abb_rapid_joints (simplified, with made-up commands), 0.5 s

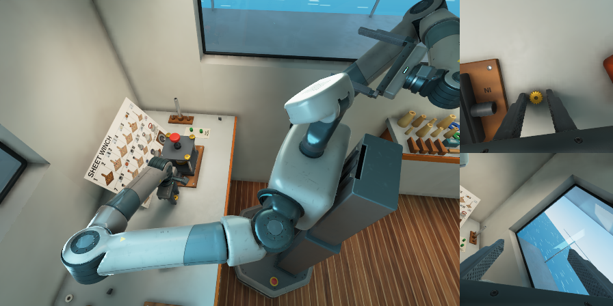R joints 36 135 103 135 142 -114 56, 56 -266 1406, 95 -30 -8, -17 -72 67, 128. L joints 98 39 -115 122 -95 70 -76, 496 178 836, 0 0 -100, -37 93 0, 40. Torso joints 662. Base. Camera 86 430 1783, 26 -50 -82, -89 -45 0
T_ROB_R: MoveAbsJ [35.9,134.7,103.0,134.7,142.0,-113.9,55.9], v10, fine, tool0;
T_ROB_R: g_MoveTo 128.0;
T_ROB_L: MoveAbsJ [98.5,38.9,-115.2,121.6,-94.8,69.6,-76.3], v10, fine, tool0;
T_ROB_L: g_MoveTo 40.5;
Set_torso [662.2];
Set_base [0.0,0.0,0.0];

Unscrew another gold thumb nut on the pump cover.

T_ROB_L: MoveAbsJ [101.2,39.0,-113.5,122.3,-91.3,71.5,-76.7], v30, fine, tool0;
T_ROB_L: g_MoveTo 40.3;
Set_base [-0.2,-0.1,0.0];
